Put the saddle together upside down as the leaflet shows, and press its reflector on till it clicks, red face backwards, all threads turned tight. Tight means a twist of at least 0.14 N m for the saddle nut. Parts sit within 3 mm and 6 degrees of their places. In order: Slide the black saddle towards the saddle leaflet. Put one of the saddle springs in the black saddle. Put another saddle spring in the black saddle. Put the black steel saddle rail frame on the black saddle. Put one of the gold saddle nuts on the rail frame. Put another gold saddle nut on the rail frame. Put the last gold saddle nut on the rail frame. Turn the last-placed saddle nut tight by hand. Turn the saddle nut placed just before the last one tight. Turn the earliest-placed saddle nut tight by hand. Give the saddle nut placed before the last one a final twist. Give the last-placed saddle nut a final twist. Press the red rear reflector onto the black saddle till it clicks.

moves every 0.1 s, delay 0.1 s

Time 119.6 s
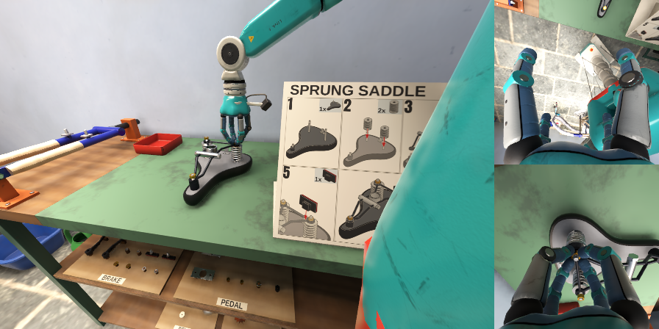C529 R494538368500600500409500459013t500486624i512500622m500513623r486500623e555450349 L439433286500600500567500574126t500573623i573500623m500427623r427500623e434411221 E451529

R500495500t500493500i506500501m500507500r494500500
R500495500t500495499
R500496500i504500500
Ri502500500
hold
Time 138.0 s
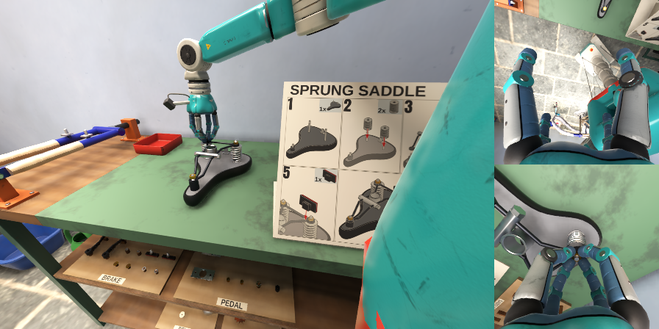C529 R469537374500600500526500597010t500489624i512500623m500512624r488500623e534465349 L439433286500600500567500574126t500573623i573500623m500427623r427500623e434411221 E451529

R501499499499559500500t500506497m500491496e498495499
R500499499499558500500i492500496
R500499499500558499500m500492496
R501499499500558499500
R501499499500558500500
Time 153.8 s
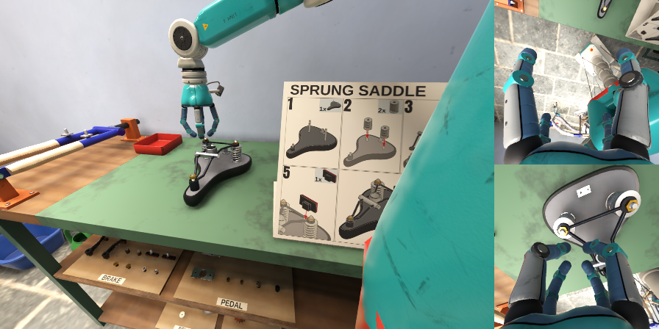C529 R470531365500600501528501404027t500480623i520500623m500520623r479500623e536454348 L439433286500600500567500574126t500573623i573500623m500427623r427500623e434411221 E451529

R501498483500444501500e503500501
R501498484500445500500e502498500
R501498484500445500500e503498500
R501498484500445500500
R501498484500445501500
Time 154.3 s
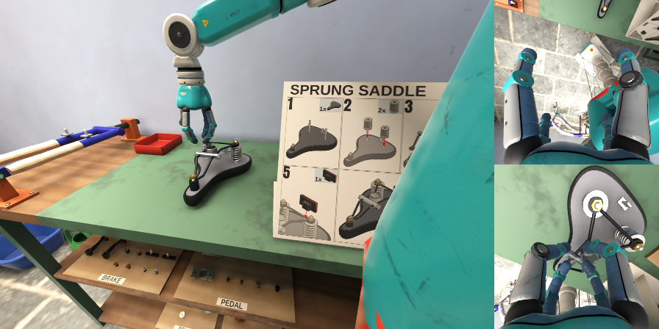C529 R470531356500600500597500476027t500480623i520500623m500520623r479500623e538454349 L439433286500600500567500574126t500573623i573500623m500427623r427500623e434411221 E451529

R502499483500444501500
R502499483500444500500
R501499484500445500500
R501498483500445500500
R501498483500445500500e500500500
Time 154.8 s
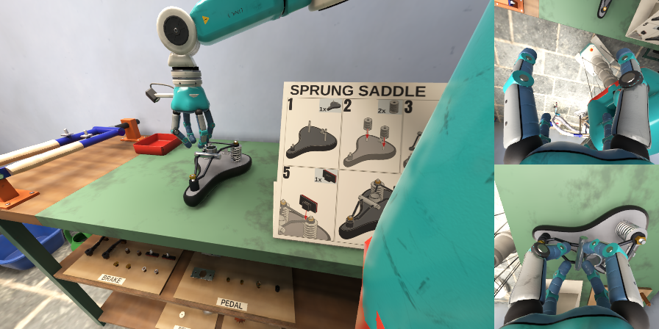C529 R470531347500600500569500572027t500480623i520500623m500520623r479500623e539456349 L439433286500600500567500574126t500573623i573500623m500427623r427500623e433411221 E451529

R501499484500444501500e497497499
R501499484500444501500e500500500
R501499483500445500500e499502500
R502500484500445500500
R501501484500445500500
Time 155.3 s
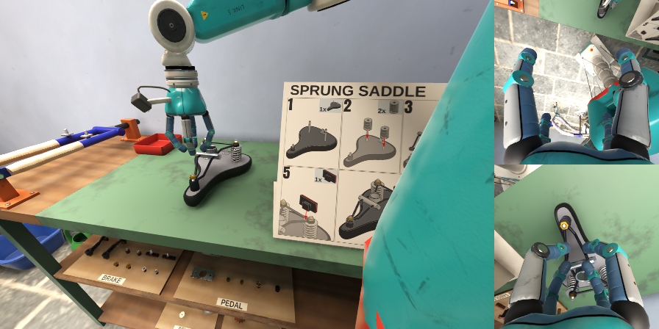C529 R471531339500600500472500596027t500480623i520500623m500520623r479500623e539456349 L439433286500600500567500574126t500573623i573500623m500427623r427500623e433411221 E451529

R501503485500445501500
R502505485500445501500
R501508488500447500500e497504500
R501510492500452500500e494503499
R500513496500467500500e497506500
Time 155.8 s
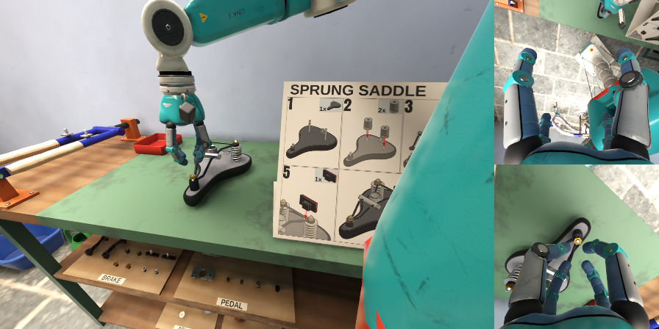C529 R471534331500600500403500525027t500480623i520500623m500520623r479500623e537458349 L439433286500600500567500574126t500573623i573500623m500427623r427500623e434411221 E451529

R501515498500484500500
R501512499
R501506500500499501500
R501502500
hold
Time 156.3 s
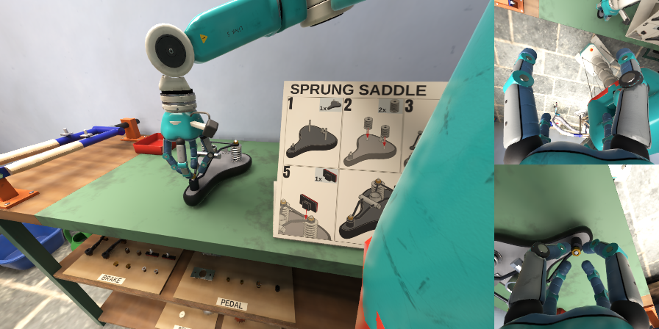C529 R471541330500600500400500493027t500480623i520500623m500520623r479500623e536462349 L439433286500600500567500574126t500573623i573500623m500427623r427500623e434411221 E451529

hold
R500504499t500504500i496500500m500497500r504500500
R500508500501500500500m500496500r505500500
R500508500t500502499i497500499m500498499r503500499
R500504500t500504498i494500498m500494498r506500498
